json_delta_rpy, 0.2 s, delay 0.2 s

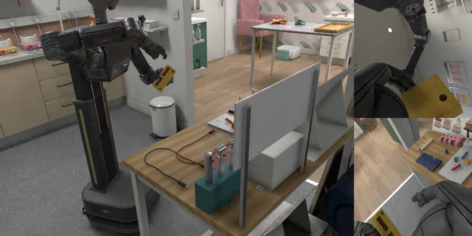R 417 -183 1190, -40 77 -49, 88 16 -46, 81, tips 13 -9 104, 20 87 105, 5 87 105, -8 34 55, -18 33 50. L 370 -29 998, 55 -83 -9, 52 43 -74, 50, tips 11 -6 105, 19 -68 105, 5 -68 105, -8 -36 47, -18 -35 43. Base. Camera 958 -1411 1495, -31 85 -43, 95 32 -6

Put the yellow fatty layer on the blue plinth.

{"right": {"position": {"x": 0.0, "y": -0.3, "z": -0.1}}, "left": {"position": {"x": -0.2, "y": -25.9, "z": 28.5}, "rotation": {"roll": -2.8, "pitch": -6.9, "yaw": -2.5}, "grip": 0.44}}
